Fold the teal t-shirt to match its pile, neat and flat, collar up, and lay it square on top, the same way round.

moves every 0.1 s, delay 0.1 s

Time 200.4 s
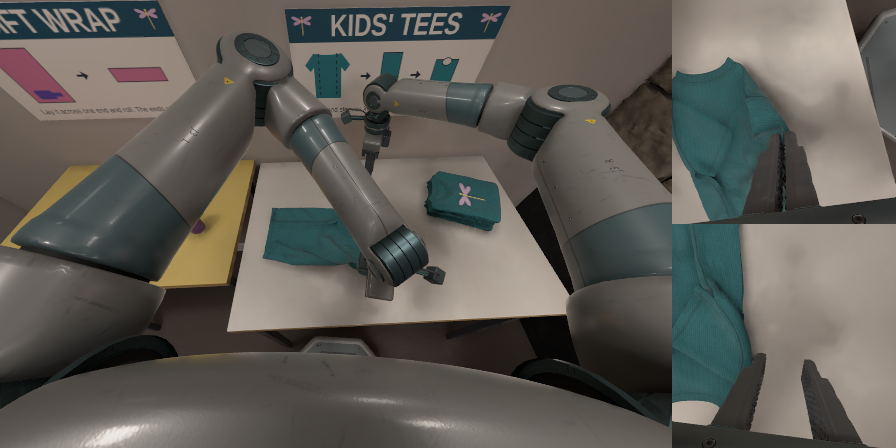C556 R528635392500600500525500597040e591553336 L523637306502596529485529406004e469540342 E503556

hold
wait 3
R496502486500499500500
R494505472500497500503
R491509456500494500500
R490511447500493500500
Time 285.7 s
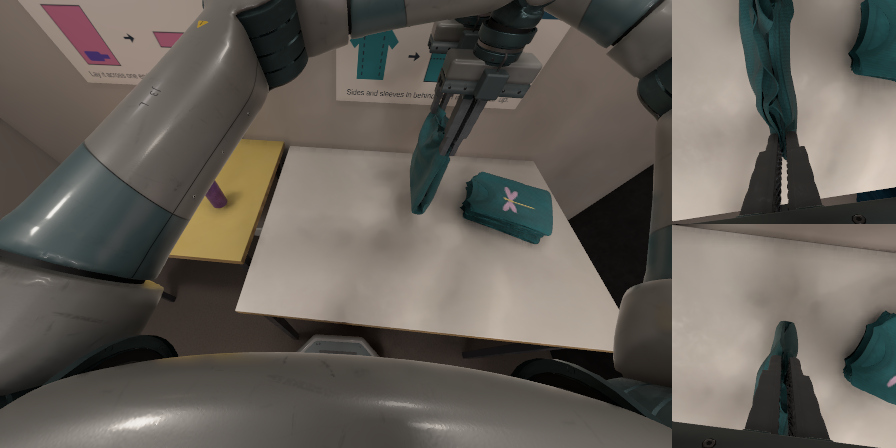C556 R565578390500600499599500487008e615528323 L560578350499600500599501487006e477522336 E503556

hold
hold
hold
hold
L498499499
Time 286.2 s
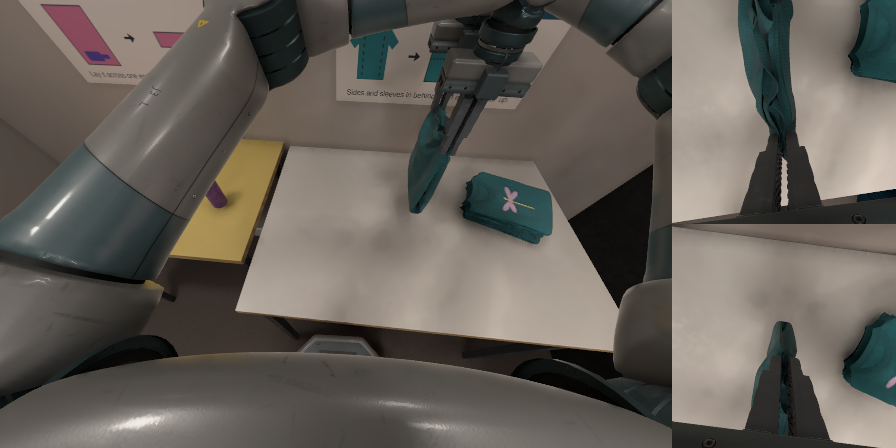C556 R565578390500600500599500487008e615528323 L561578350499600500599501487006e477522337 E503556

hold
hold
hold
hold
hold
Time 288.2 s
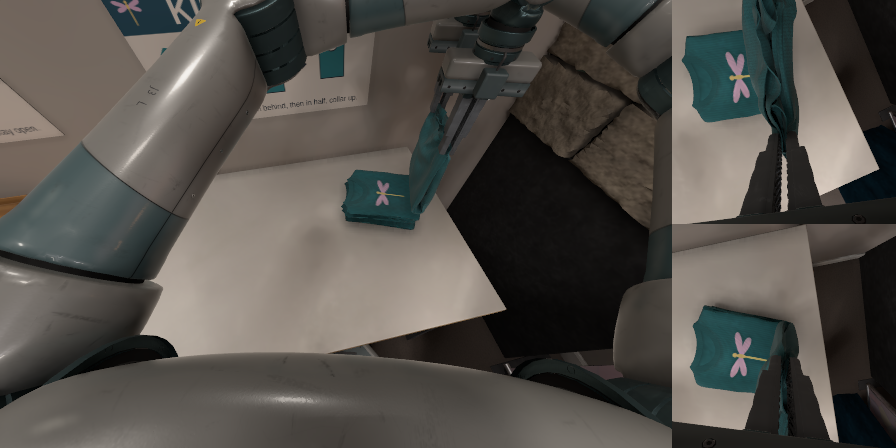C556 R564578390499600500599501487008e613528323 L559578350499600500599501487006e475522336 E503556

hold
L497498498
hold
hold
hold
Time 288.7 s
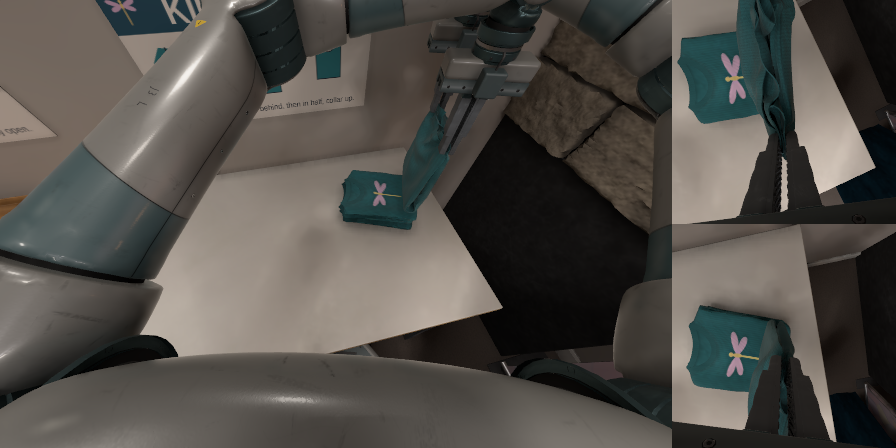C556 R566578390500600500599500488008e615528323 L560578351500600500599500487006e478522337 E503556

hold
hold
hold
hold
hold
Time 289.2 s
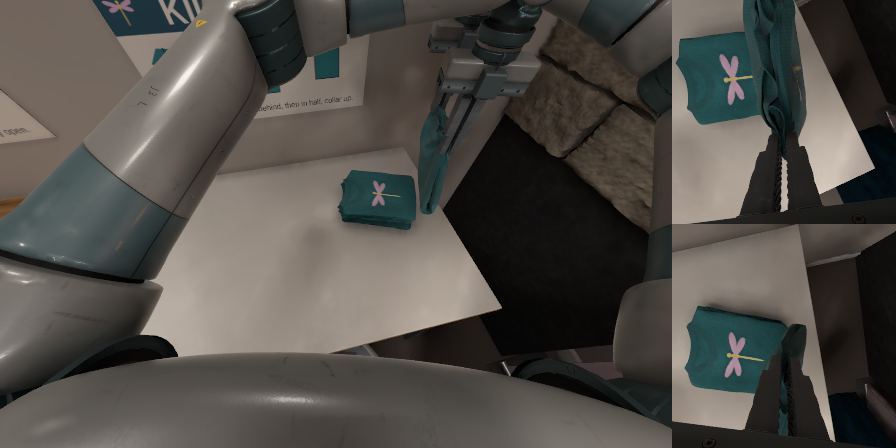C556 R565578390500600500599500487008e615528323 L560578350500600500599500487006e477522337 E503556

hold
hold
hold
hold
hold
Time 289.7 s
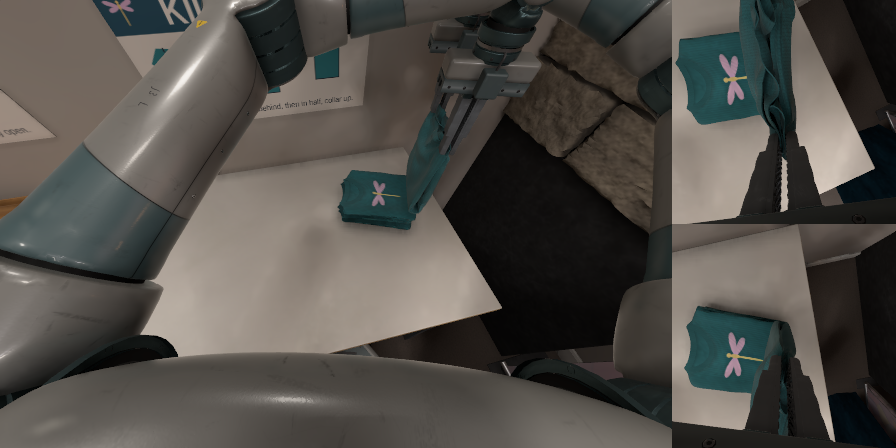C556 R565578390500600500599500487008e615528323 L560578350500600500599500487006e477522337 E503556

hold
hold
hold
hold
hold
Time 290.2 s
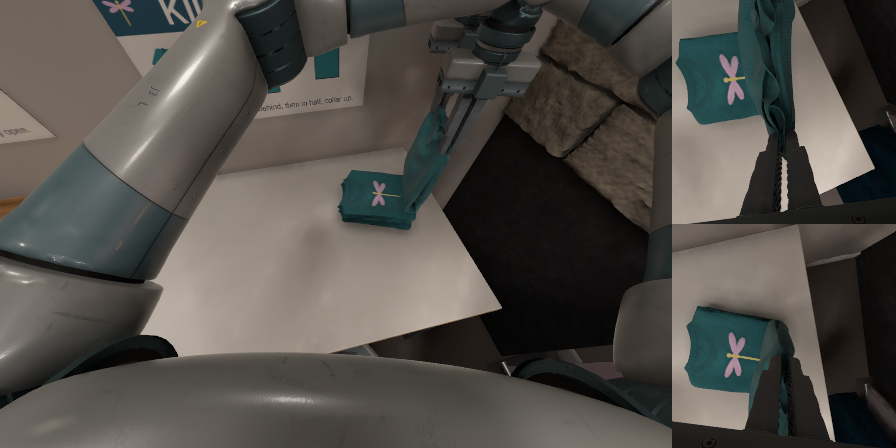C556 R565578390500600500599500487008e615528323 L560578350500600500599500487006e477522337 E503556

hold
hold
hold
hold
hold
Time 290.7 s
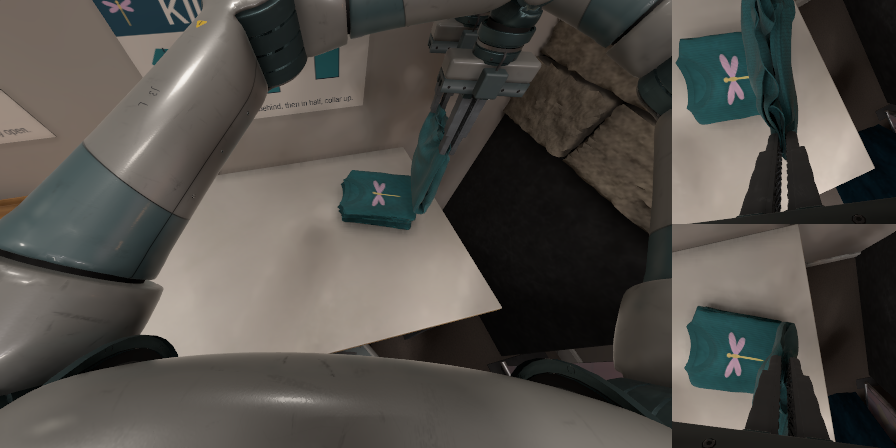C556 R565578390500600500599500487008e615528323 L560578350500600500599500487006e477522337 E503556

hold
hold
hold
hold
hold
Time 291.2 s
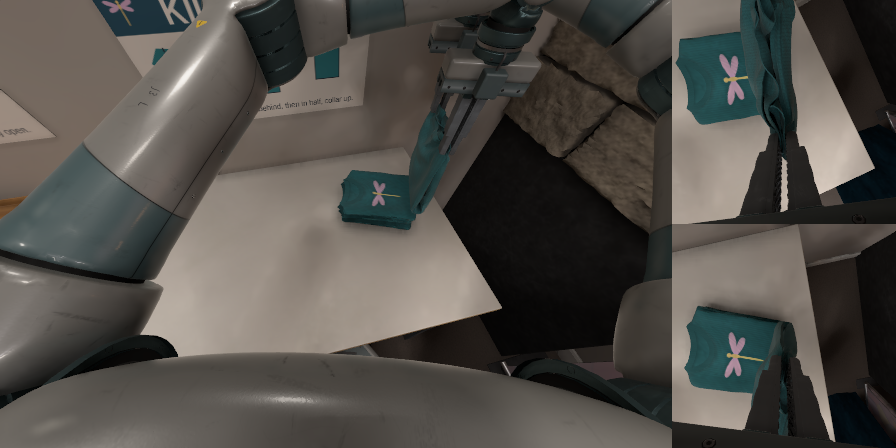C556 R565578390500600500599500487008e615528323 L560578350500600500599500487006e477522337 E503556

hold
hold
hold
hold
R503500498 L503500498
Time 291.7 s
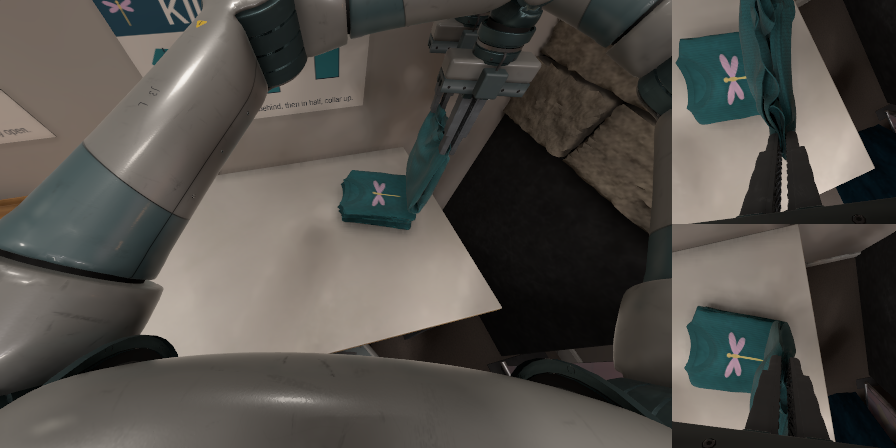C556 R565578390500600500599500487008e615528323 L560578350500600500599500487006e477522337 E503556

R507502497 L507502497
R510504496 L510504496
R511505496 L511505496
R510505496 L509505496
R508506496 L508506496
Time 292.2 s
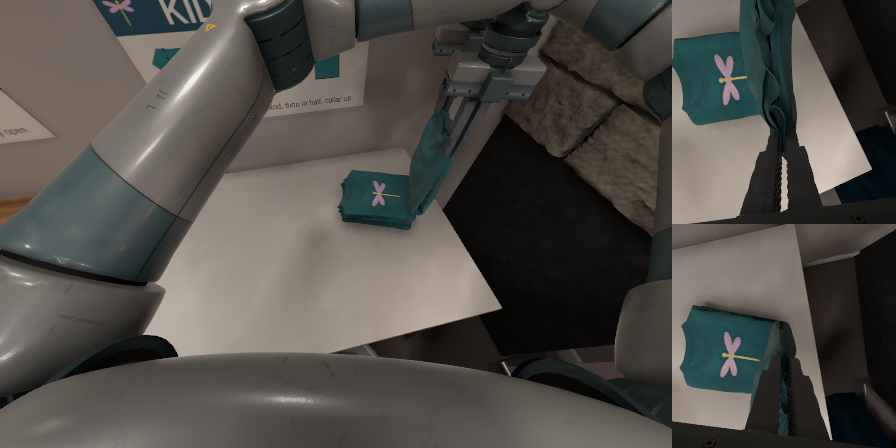C556 R568579390500600500599500487008e617529322 L563579350500600500599500487006e480523336 E503556

R506507497 L506507497
R504507497 L504507497
R503508498 L503508498
R502508498 L501508498
R501509498500500499500 L500509498500500499500
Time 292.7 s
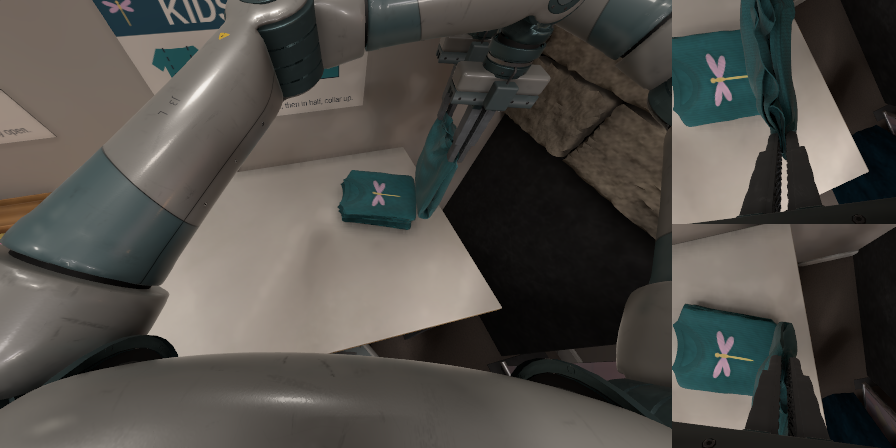C556 R571582389500600500599500487008e619531320 L566582349500600500599500487006e483525335 E503556

R500509499500500498500 L499510498500500498500
R498510499 L497511499
R496511499500501498500 L496512499499500497500
R495513499500501498500 L495513499
R493513499500500497500 L494513499499501497500
